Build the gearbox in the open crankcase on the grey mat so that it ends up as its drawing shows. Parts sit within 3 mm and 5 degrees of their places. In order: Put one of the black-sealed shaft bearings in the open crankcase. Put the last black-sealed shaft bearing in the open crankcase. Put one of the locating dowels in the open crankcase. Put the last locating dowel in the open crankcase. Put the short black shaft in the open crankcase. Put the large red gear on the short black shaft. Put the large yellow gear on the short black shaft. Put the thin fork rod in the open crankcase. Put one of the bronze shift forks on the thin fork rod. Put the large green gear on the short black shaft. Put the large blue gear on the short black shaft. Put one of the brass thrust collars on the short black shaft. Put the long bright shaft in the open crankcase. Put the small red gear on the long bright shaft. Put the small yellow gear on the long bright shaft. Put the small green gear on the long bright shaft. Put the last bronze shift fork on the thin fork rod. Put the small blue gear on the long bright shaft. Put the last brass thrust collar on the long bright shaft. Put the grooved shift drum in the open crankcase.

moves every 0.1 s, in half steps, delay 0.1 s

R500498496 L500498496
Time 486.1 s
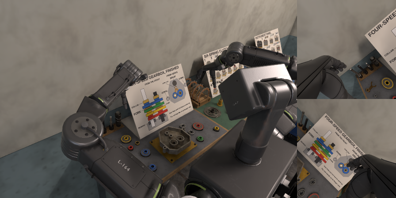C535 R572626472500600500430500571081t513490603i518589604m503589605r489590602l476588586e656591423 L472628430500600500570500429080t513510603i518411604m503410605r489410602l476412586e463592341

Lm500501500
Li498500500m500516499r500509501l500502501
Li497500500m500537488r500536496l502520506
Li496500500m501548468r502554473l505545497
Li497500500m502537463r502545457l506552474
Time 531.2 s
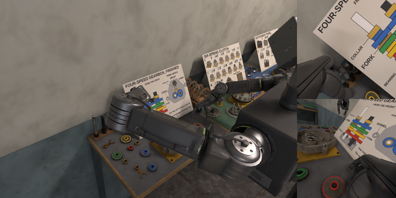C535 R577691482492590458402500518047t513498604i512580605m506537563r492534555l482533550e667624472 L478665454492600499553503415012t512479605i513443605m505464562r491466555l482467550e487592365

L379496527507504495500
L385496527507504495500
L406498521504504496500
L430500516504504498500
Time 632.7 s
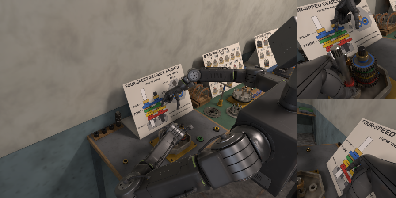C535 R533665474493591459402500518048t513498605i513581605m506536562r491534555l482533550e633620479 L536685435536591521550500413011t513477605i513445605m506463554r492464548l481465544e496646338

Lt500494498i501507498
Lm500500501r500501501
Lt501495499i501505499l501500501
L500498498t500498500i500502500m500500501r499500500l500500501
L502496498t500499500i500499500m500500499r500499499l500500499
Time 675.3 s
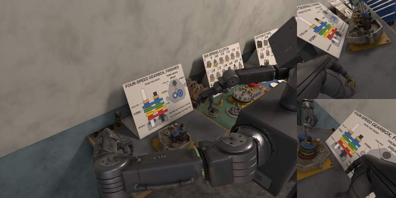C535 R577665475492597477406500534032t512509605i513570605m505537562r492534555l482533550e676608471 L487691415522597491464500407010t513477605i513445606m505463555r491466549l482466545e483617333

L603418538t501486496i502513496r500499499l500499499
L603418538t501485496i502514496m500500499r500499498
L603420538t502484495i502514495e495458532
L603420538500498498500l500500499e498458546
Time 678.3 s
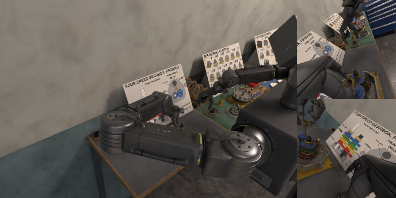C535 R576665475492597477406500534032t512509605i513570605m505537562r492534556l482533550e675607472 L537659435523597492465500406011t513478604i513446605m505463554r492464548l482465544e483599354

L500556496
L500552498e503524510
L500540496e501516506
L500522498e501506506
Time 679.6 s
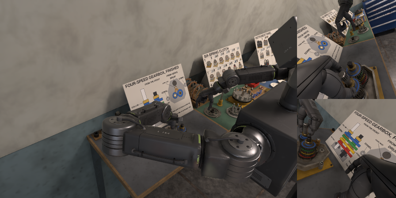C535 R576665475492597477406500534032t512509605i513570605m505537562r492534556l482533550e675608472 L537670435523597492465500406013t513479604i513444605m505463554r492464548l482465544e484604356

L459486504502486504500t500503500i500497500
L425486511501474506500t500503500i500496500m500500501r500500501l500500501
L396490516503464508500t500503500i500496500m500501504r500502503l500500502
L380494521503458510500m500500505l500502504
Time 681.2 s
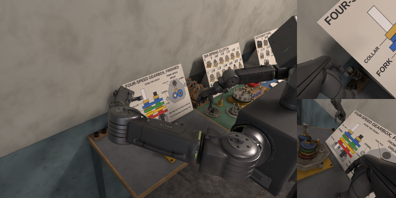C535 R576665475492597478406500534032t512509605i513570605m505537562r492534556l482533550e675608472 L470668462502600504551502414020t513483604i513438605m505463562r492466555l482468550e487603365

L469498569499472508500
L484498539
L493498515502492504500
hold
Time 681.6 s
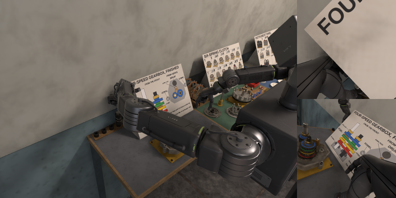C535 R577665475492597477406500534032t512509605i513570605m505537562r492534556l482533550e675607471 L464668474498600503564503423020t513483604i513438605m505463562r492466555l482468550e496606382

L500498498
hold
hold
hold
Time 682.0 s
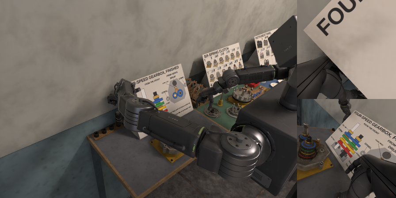C535 R576665475492597477406500534032t512509605i513570605m505537562r492534556l482533550e675607471 L464668474497600504564505423020t513483604i513438605m505463562r492466555l482468550e497607383

L502498496
hold
L503498494
L502498496
hold
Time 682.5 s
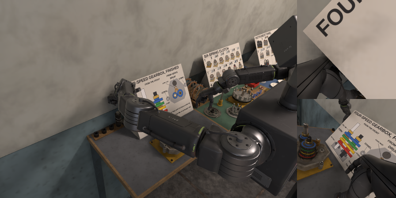C535 R576665475492597477406500534032t512509605i513570605m505537562r492534556l482533550e675607471 L464668474497600504564505423020t513483604i513438605m505463562r492466555l482468550e497607383

hold
hold
L500498496500508500500i500501500
L500498496500518500500t500495499i500505499r500500499l500500499
L501498494500530500500t500498500i500502500r500501500l500499500
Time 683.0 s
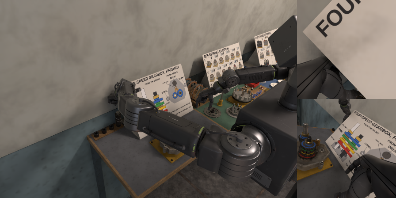C535 R577665475492597477406500534032t512509605i513570605m505537562r492534556l482533550e675607471 L464668474497600504562505422020t513483604i513438605m505463562r492466555l482468550e497607383

L501498494500536500500t500497500i500503500
L498498496500532500500t500493499i501507499m500500499r500500499l500500499
L498498496502524500500t500501500i500501500m500500501r499500500l500501500
L500500496502514500500t500495499i500505499m500500499l500500499
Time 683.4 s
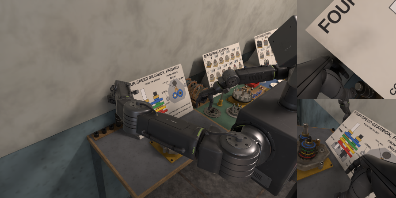C535 R576665475492597477406500534032t512509605i513570605m505537562r492534556l482533550e675607471 L464667474498600504548504412014t513479604i513442605m505463562r492467555l482467550e496608381

Lt500503501i500497501m500500501r500500501l500500501
L502498496500502500500i500498501
hold
hold
L502514498
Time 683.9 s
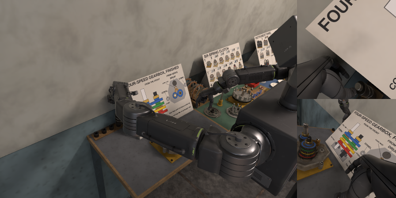C535 R576665475492597477406500534032t512509605i513570605m505537562r492534556l482533550e675607471 L464668474498600504542505409014t513480604i513442606m506463562r492466555l482467550e495609380

L500532500
L500546500
L500546498
L500538498500500500500
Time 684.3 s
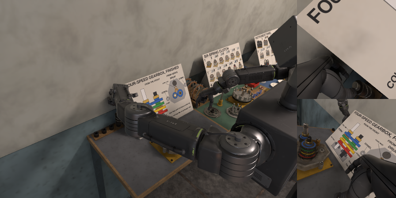C535 R576665475492597477406500534032t512509605i513570605m505537562r492534556l482533550e675607471 L464672475498600504542505409015t513480604i513441606m506463562r492466555l482467550e497612382

L500528496
L500514496
hold
hold
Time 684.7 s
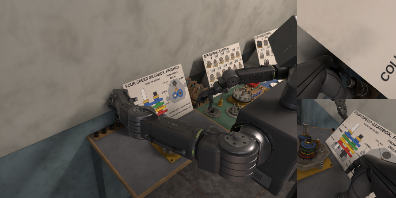C535 R576665475492597477406500534032t512509605i513570605m505537562r492534556l482533550e675607471 L464678475498600504542504409015t513480604i513441606m506463562r492466555l482467550e499616384

L502498496
hold
Lt500497500i500504500
L502498496500502500500t500495500i500506500
L500498496500504500500t500495500i500506500
Lt500495500i500507500
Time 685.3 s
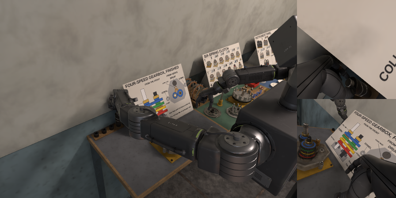C535 R576665475492597477406500534032t512509605i513570605m505537562r492534556l482533550e675607471 L464678475498600504542504409010t513477604i513445606m506463562r492466555l482467550e499616384

Lt500496500i501507500
Lt500497499i501505498
Lt500492498i501509497m500500498r500500499l501500499
Lm500500497r500500498l501500498
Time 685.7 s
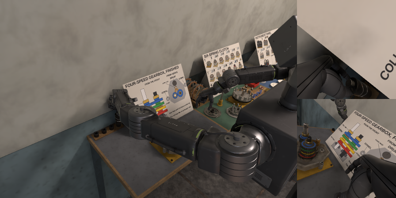C535 R577665475492597477406500534032t512509605i513570605m505537562r492534556l482533550e675607471 L464678475498600504541504409007t513476605i513448606m506463562r492466555l482467550e500616384

Lt501489497i501510497
Lt502488497i502511497m500500497r500500497l500500498
L502496496t502486496i502512496m500500497l500500498
L502476496
L505452492500502500500t501485495i502514495m500500497r500500498l500500498e481466486
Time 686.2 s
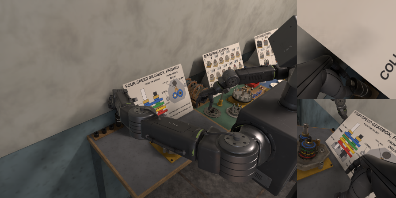C535 R577665475492597477406500534032t512509605i513570605m505537562r492534556l482533550e675607472 L464678475498600504541504409006t513475605i513449606m506463558r492466552l482467548e500616384

L516436479500510500500t501484495i502515495r500500498
L532436459500520500500t501483495i503516494m500500497r500500498l501499498
L552442439500532500500
L565448426500540500500t502484495m500500498r500499498l500499498
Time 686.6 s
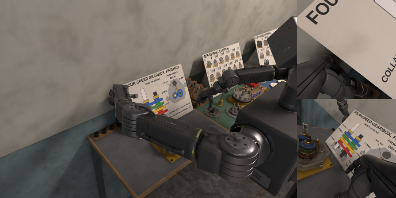C535 R576665475492597477406500534032t512509605i513570605m505537562r492534556l482533550e676608471 L466670473498600504536504407005t513474605i513449606m506463555r492467550l482467546e494610378

L572452420500544498500
L576456421500546498500e466478416
L579462429500548498500e475482427
L584470438498548498500m500499499r499499499l500499499e483488444
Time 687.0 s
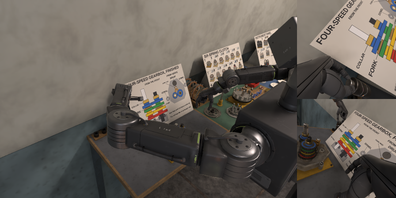C535 R576665475492597477406500534032t512509605i513570605m505537562r492534556l482533550e676608471 L477662460498600505512505401005t513474605i514450606m506463554r492466548l482466544e485604362

L591482452498548498500e489496463
L596488465498548498500
L602500481500548498500
L605508492500546498500
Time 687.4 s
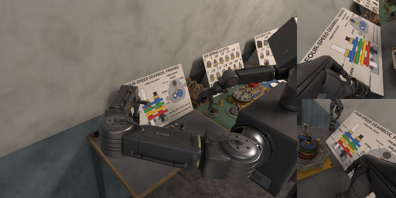C535 R576665475492597477406500534032t512509605i513570605m505537562r492534556l482533550e676608471 L492658451500600505484504401006t513474605i514450606m506462553r491465548l482465543e483602353

L610516502500546498500
L612520506498546498500
L612524508498546498500
L608522510500544500500e521522556
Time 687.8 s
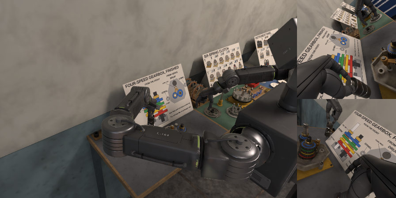C535 R576665475492597477406500534032t512509605i513570605m505537562r492534556l482533550e676608471 L511661451501600504458504409006t513474605i514450606m506462553r491465548l482465543e484605357

L590518508500538500500e520516548
L568512504502528500500t503483494r500499499e517514538
L540508500500516498500e510510521
hold
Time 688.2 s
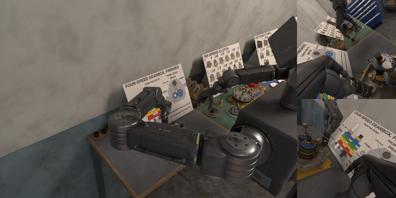C535 R577665475492597477406500534032t512509605i513570605m505537562r492534556l482533550e675608471 L527665453502600503438504422006t513474605i514450606m506462553r491465547l482465543e487608365

hold
hold
hold
hold
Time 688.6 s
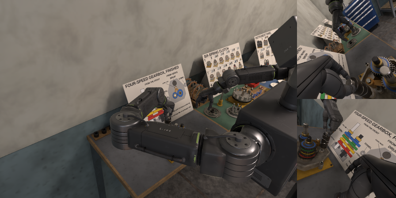C535 R576665475492597477406500534032t512509605i513570605m505537562r492534556l482533550e675608471 L529666454503600503436504424006t514474605i514449606m506462553r491464547l482465543e488609367

hold
L498496498
hold
hold
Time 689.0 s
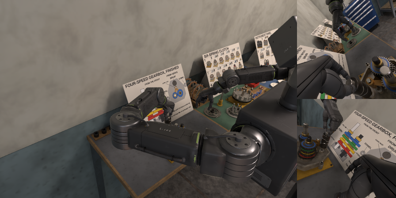C535 R576665475492597477406500534032t512509605i513570605m505537562r492534556l482533550e675608471 L529666454503600503436504424006t514474605i514449606m506462553r491464547l482465543e488609367

hold
L503500494
L505500492
L505504492
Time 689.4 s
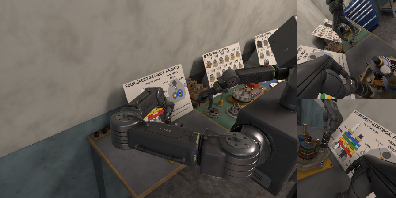C535 R576665475492597477406500534032t512509605i513570605m505537562r492534556l482533550e675608471 L529666454503600503436504424006t514474605i514449606m506462553r491464547l482465543e488609366

L503504494
L503508494
L502510496
L502510496
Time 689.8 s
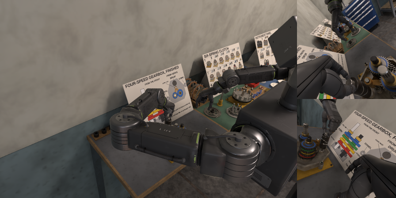C535 R576665475492597477406500534032t512509605i513570605m505537562r492534556l482533550e675608471 L529667453503600503436504423006t514474605i514449606m506462553r491464547l482465543e488610366

L500510498
hold
hold
L500498496
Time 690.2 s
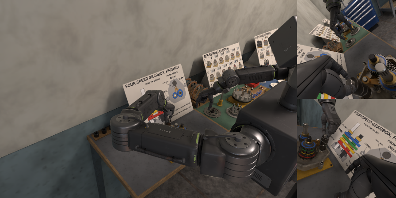C535 R576665475492597477406500534032t512509605i513570605m505537562r492534556l482533550e675608471 L530669453503600503436504424006t514474605i514449606m506462553r491464547l482465543e488611366

Lt501484495
hold
hold
L502502498500500502500
L504506498500500504500
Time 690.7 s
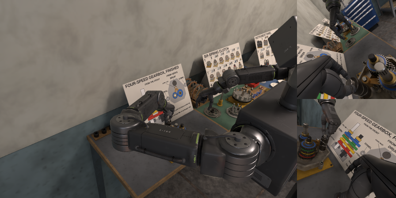C535 R576665475492597477406500534032t512509605i513570605m505537562r492534556l482533550e675608471 L529669453503600503436504424006t514474605i514450606m506462553r491464547l482465543e488611366

L504510498
L502512496
hold
hold
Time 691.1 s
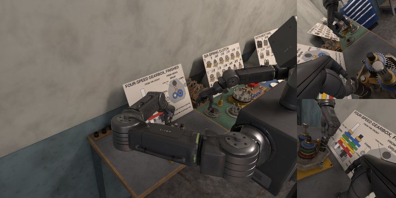C535 R576665475492597477406500534032t512509605i513570605m505537562r492534556l482533550e675608471 L530671453501600503436503424006t514474605i514450606m506462553r491464547l482465543e488611367

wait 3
Lt500488496i501512496
Lt500496499i500504499
Lt500501500i500499500
L498494496t500501500
L491478489t500502500i500498500
